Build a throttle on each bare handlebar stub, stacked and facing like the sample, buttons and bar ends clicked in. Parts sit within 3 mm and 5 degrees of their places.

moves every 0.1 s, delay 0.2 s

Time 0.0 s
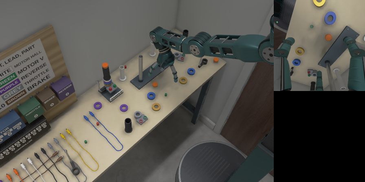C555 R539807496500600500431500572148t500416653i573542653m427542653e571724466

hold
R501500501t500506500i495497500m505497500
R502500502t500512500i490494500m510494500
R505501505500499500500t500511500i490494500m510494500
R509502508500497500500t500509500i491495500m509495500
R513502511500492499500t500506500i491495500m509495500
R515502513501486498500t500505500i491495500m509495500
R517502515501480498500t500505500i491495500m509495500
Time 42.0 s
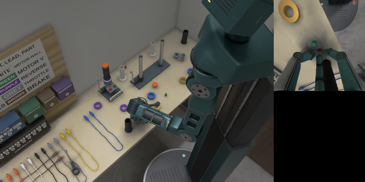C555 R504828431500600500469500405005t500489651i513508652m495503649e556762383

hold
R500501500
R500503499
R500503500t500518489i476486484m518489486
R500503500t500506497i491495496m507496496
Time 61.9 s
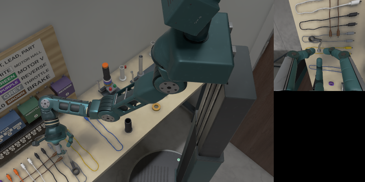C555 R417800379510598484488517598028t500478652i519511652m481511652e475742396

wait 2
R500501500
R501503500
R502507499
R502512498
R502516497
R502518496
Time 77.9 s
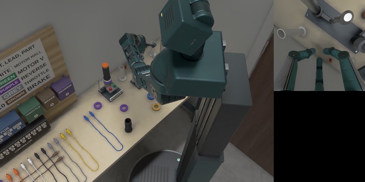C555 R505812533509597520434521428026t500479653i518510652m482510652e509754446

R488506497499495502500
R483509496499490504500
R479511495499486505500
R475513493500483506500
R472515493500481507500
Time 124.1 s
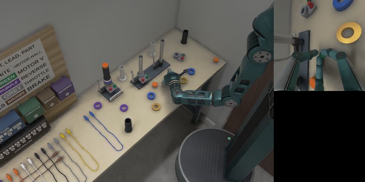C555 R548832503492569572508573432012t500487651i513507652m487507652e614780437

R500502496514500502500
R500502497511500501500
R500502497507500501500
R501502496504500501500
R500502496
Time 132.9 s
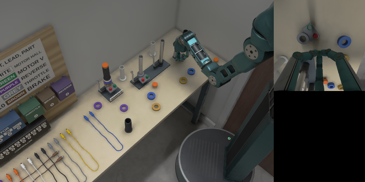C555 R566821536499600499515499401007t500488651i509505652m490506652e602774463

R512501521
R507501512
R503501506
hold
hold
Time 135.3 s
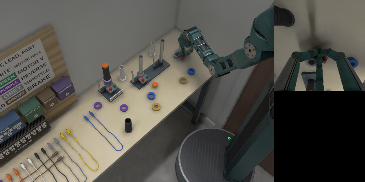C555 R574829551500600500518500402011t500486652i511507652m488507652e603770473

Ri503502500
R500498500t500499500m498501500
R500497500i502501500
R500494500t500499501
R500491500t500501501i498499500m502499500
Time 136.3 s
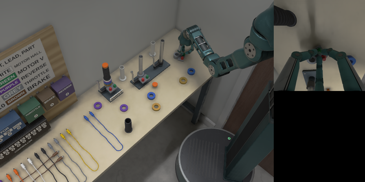C555 R574826551500600500518500402015t500485652i514508652m486508652e603770473

Rt500505500i496497500m504497500
R500502500t500505500i495497500m504497500
R500503500t500504500i495497500m505497500
R500506500t500503499i496498498m504498498
R500509499t500506497i492495495m508495495
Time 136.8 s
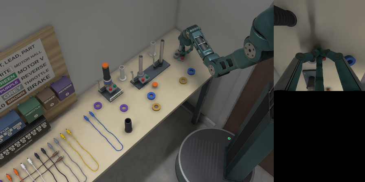C555 R574826551500600500518500402001t500492653i508505653m492505653e603770473

R500510499t500508496i490494494m509495494
R500510499
Rt500508496m510494495
Rt500509496i488493494m511493494
R500509499t500510495i487493493m513493493
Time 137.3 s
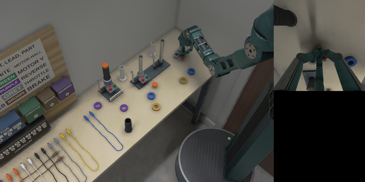C555 R574826551500600501518501402000t500493653i507504653m492504652e603770473

R500508499t500511495i486492492m514492493
R500505499t500511494i485492491m515492492
R500502499t500511494m515491491
R500501500t500506496i491495494m509495494
R500501500t500495499i501501498m498501498
Rt500488500i509505500m491505500
Ri509505500m491505500
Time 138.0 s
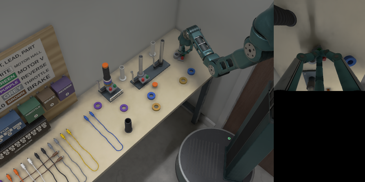C555 R574826551500600500518500402000t500494653i507504653m493504653e603770473

Rt500492501
Rt500497500i504502500
hold
hold
R500502500
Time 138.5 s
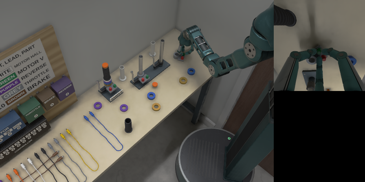C555 R574827551500600500518500402020t500481652i516509652m484509652e603770473

R500504500
R500506500t500503500i498499500m502499500
R500505500t500505500i496498500m504498500
R500503500
Rt500505500i496498500m504498500
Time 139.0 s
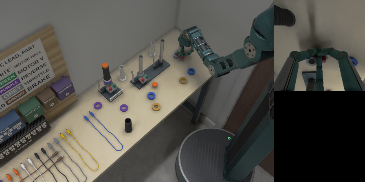C555 R574828551500600500518500402019t500483652i515509652m485509652e603770473

Rt500505500i496498500m504498500
Rt500501500i496498500m504498500
Rt500508495i489494493m511493493
Rt500517490i479488485m521488485
Rt500519488i477487482m523487482
Ri478487484
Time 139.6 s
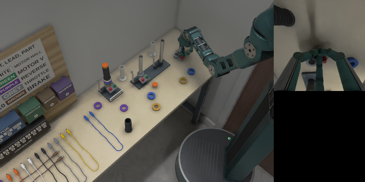C555 R574829551500600500518500402009t500487653i511506653m489506653e603770473

Rt500520488i476486482m524486482
Rt500521487i475485480m526485480
Rt500522487i474485479m527484479
hold
R500499500
hold
R500498500
hold
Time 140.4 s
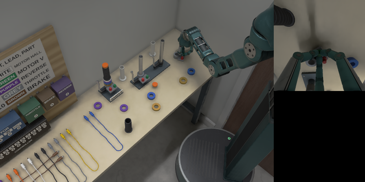C555 R574829551500600500518500402007t500489651i510506651m490506652e603770473

R500498500
hold
hold
hold
R500501499
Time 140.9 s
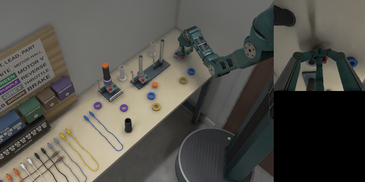C555 R574828551500600500518500402007t500489651i510506651m490506652e603770473

R500502500t500516490i480488485m521488485
R500503500t500506497i493496496m508496496
Rt500499500i501500500m499500500
Rt500499500
R500500500t500498500i501501500m499501500
Rt500498500i501501500m498501500
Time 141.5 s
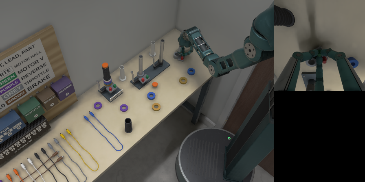C555 R574829551500600500518500402010t500487652i512507652m489507652e603770473

Rt500497499i503501499m497502499
hold
Rt500498500i502501500m498501500
Ri502501501m498501501
R500499500t500499501
R500496500t500499501
R500493499t500496501i504502501m497502501
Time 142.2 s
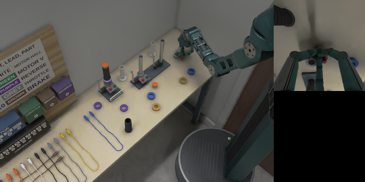C555 R574829551500600500518500402018t500483652i515509652m485509652e603770473

R500491499t500491500i508505500m492505500
R500489499t500486500i513507500m488507500
R500487499t500483500i515509500m485509500
R500487498t500482500i516509500m484509500
R499490498t500485500i514508500m486508500
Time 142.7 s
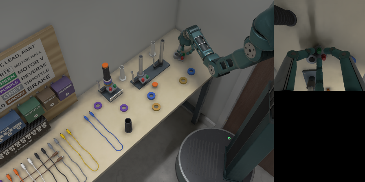C555 R574825551500600500518500402035t500474652i522513652m478513652e603770473

R499493499
R500496499
R500497500
hold
hold
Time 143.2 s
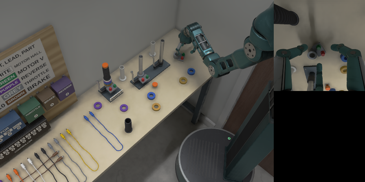C555 R574820550500600500518500402076t500454652i540523652m460523652e603770472

hold
R500498499
R500492500e500493499
R500484500e500484500
R500476500e500479500
R500474499e500479500
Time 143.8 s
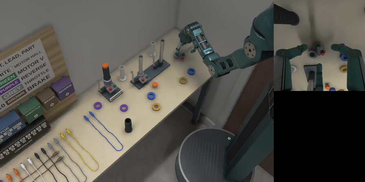C555 R574819550500600500518500402077t500453652i540523652m460523652e603769472

R500477500e500479500
R500480500e500479500
R500480500e500479500
R500484500e500480499
R500491500e500485499
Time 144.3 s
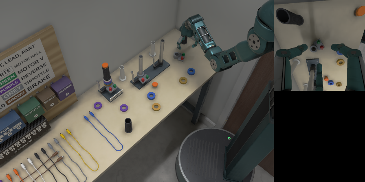C555 R574806550500600500518500402077t500453652i540523652m460523652e603758473

hold
hold
hold
hold
R500501500
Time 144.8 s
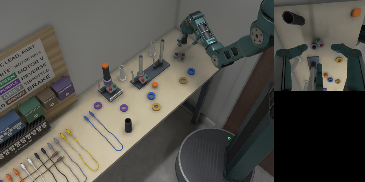C555 R574802550500600500518500402077t500453652i540523652m460523652e603752472

R499503499
R499509498
R499515497
R499522496
R498528495
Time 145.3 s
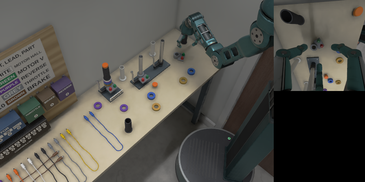C555 R573804549500600500518500402077t500453652i540523652m460523652e603752472

R498531495
R498530496
R499525498
R500518499
R500511500
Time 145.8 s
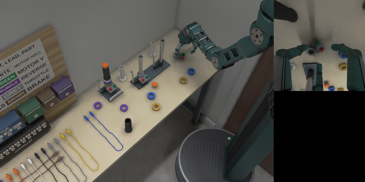C555 R573820547501600499518499402077t500453652i540523652m460523652e603753470

R500506500
hold
hold
hold
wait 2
R501501499
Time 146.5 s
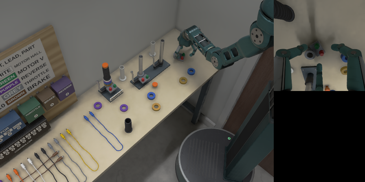C555 R573824547500600500518500402077t500453652i540523652m460523652e603752471

R501504499
R501510500500500501500
R500515500
R500518500
R500517500t500503500i498499500m502499500
R500511500501500500500t500508500i493496500m507496500
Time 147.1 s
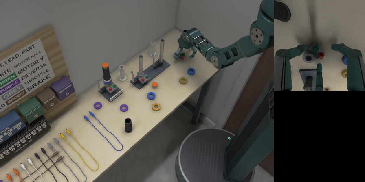C555 R573829547500600500518500402077t500453652i540523652m460523652e603752472

R500506500t500505500i496498500m503498500
Rt500504499i494497499m506497499
Rt500507498i490494498m510494498
Rt500508499i490494498m511494498
Rt500509499i492495499
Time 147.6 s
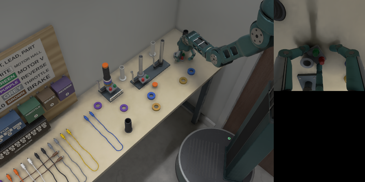C555 R573833547500600500518501402065t500459652i535520652m465520652e602751474

Ri495497499m510494498
Rt500509498
hold
Rt500508498
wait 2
R500498500
R500495500
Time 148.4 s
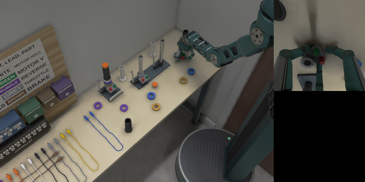C555 R573833547500600500518501402054t500461652i524514650m466520652e602751473

R500488500
R499480499
R497469497500502500500
R494461494500505500500
R490454490501509500500
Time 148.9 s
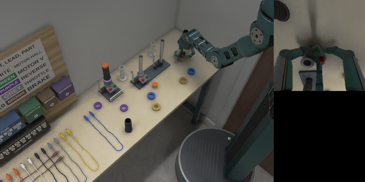C555 R573828547500600501518501402054t500461652i524514650m466520652e603752471

R487451487501511499500
R485449486500512499500
R484448485500512499500
R482449484500513500500
R480450483499513500500
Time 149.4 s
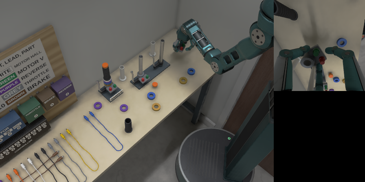C555 R567804541500600502502502400054t500461652i524514650m466520652e601754466

R477454482499512500500
R473458481499511500500
R471470480499510500500
R470481481499509500500
R474492484499506500500
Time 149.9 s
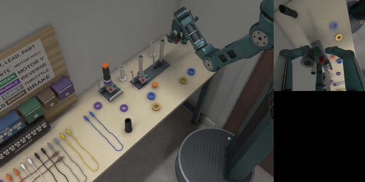C555 R556779532500600503480503402054t500461652i524514650m466520652e591751468

R479498488
R487501492
R494501496499500500500
R498501499
hold
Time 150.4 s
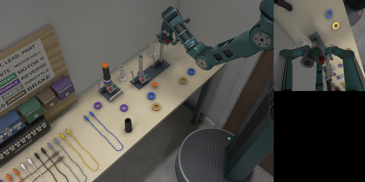C555 R544774524500600502471502404054t500461652i524514650m466520652e583747467

hold
hold
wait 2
R500501500499500500500
R500502501498500498500
R499502502497500497500
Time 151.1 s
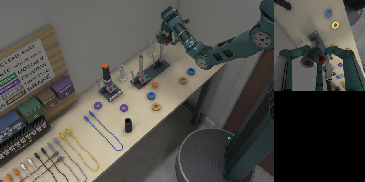C555 R543774524500600501471501404054t500461652i524514650m466520652e582747467

R499503501
R500505500499500499500
R500507500
R500508500
R501511499501500501500
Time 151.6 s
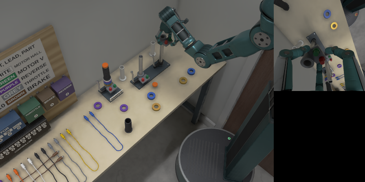C555 R543777524503600497471498404054t500461652i524514650m466520652e581746469

R501515499502500502500
R500519499503500503500
R501523499505500504500
R501526499507500506500
R501526499509500509500
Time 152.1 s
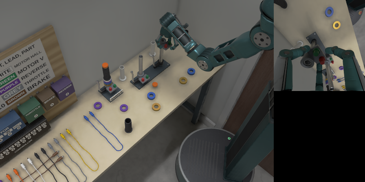C555 R543785524500600501471501404054t500461652i524514650m466520652e584748466

R502527499511500511500
R502527499512500511500
R501528499510500509500
R501530499507500506500
R500533499504500503500
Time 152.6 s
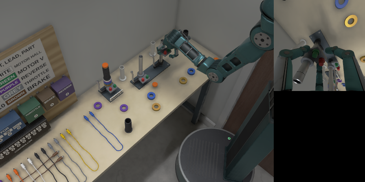C555 R544798524485597517470512405054t500461652i524514650m466520652e596756455

R500535500501500501500
R500533500
R500529500
R500522500
R500515500
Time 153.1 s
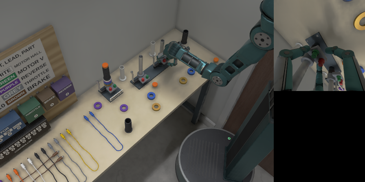C555 R544816524480595523470516406054t500461652i524514650m466520652e600758451

R500509500
R500504500
R500502500
hold
hold
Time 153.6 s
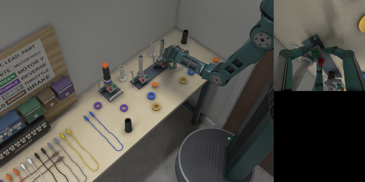C555 R544822524479595523469516406054t500461652i524514650m466520652e599758452

hold
R500500500t500504499m505497499
Rt500499500m500500501
R500500500i501501500m499500500
Rt500499500i502501500m499501500
Rt500498500i503502500m498501499
Rt500497500i503502500m498501500
Rt500493500i511507502m494504500
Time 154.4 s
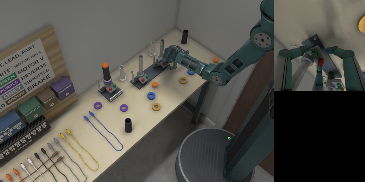C555 R544822524480595523469516406057t500459652i525514650m464521653e600758452

Rt500495500i512507502m496503500
Rt500498500i510506502m498501500
R500499500i506503501
R501498499
R502496498t500503500i499499500m503498500
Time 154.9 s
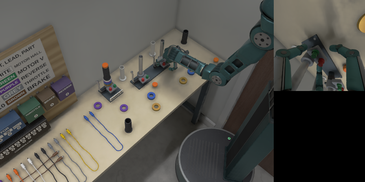C555 R544822524480595523469516406074t500453652i537521652m460523653e599758452

R504490495i496498500m504498500
R507484490t500506499i491495498m508495498
R511480483498500499500t500502500i498499500m502499500
R513480475497500497500i502501500m499501500
R513486464496499496500
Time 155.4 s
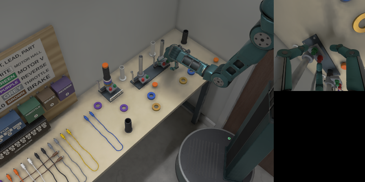C555 R545818521479595523469516406067t500457652i535520652m464521652e602759449

R511494456495499495500t500499500
R509501451494500494500
R507506448493500493500
R506510448492499493500
R505512449491499493500
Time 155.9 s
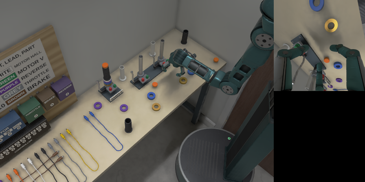C555 R552812501486598516471511405069t500457652i537521652m463521652e610761441

R504512454492500494500
R503510461493500495500
R502508469495500496500
R502506477
R501504487
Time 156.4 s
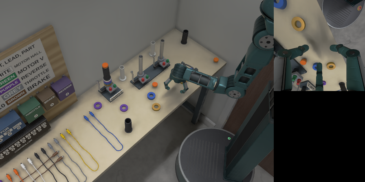C555 R555817475498600503472502404069t500457652i537521652m463521652e614762437

R500502494499500500500
hold
hold
hold
B505500500
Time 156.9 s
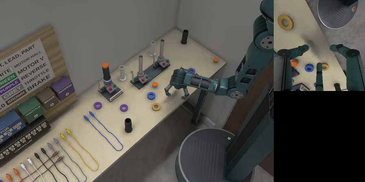C555 R555819469500600501472501404069t500457652i537521652m463521652e615762436

B517500499
R499500500 B533500499
B545500499
B553500498
B554500498
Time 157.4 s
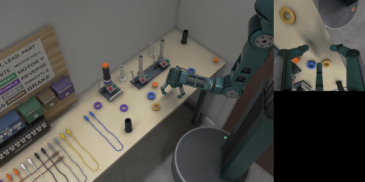C555 R547819471499600501472500404069t500457652i537521652m463521652e608762438

B549500498
B539500498
B524500499
hold
hold
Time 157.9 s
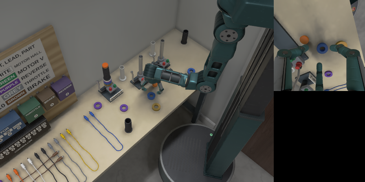C555 R521820478500600500472500404069t500457652i537521652m463521652e583762444

hold
hold
hold
hold
hold
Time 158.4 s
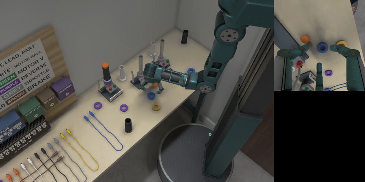C555 R522819477499600501472500404069t500457652i537521652m463521652e581762445

hold
hold
R501500499
R501502497
R503504492500501500500
